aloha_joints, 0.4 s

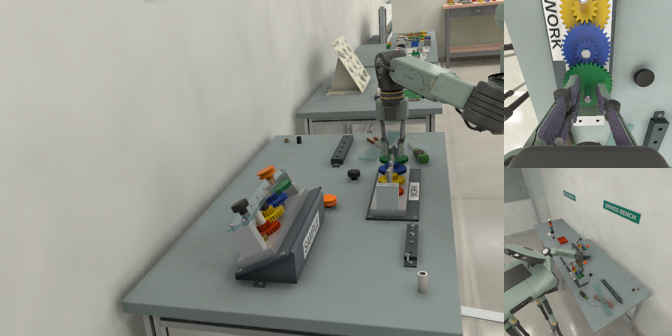R joints -64 105 66 131 63 98 36, 544 -32 95, 0 0 -100, 95 -32 0, 24. Torso joints 603. Base. Camera 855 1407 568, 6 -95 -32, -99 -3 -11
[-1.116, 1.825, 1.146, 2.292, 1.098, 1.708, 0.631, 0.20, 0.603, 0.000, 0.000, 0.000]

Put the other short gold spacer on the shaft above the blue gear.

[-1.112, 1.853, 1.094, 2.253, 1.047, 1.743, 0.640, 0.20, 0.603, 0.000, 0.000, 0.000]
